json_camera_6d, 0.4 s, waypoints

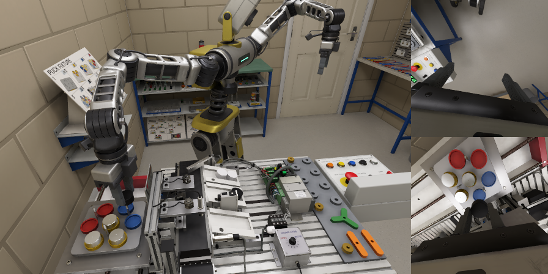R -207 147 604, 4 85 53, 22 -53 82, 36. L 539 -317 1078, 4 85 53, 53 -47 71, 110. Base. Camera 1485, -4 -85 -53
{"right": {"position": [-0.207, 0.147, 0.604], "rotation": [-0.976, -0.084, 0.201, 0.215, -0.525, 0.823], "gripper": 0.036}, "left": {"position": [0.539, -0.317, 1.078], "rotation": [-0.849, -0.250, 0.465, 0.527, -0.467, 0.710], "gripper": 0.110}, "base": [0.000, 0.000, 0.000]}

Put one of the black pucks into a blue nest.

{"right": {"position": [-0.205, 0.200, 0.637], "rotation": [-0.975, -0.089, 0.206, 0.222, -0.523, 0.823], "gripper": 0.028}, "left": {"position": [0.539, -0.317, 1.078], "rotation": [-0.849, -0.250, 0.465, 0.526, -0.468, 0.710], "gripper": 0.110}, "base": [0.000, 0.000, 0.000]}
